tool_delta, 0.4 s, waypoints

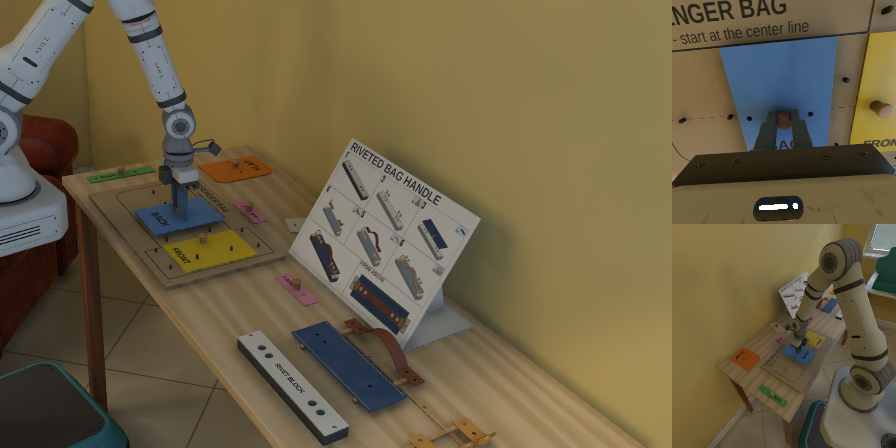R -293 913 1707, 0 100 0, 57 0 -82, 18. Camera 955, 4 47 88, 100 -9 0

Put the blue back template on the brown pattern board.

R500500510500500500483
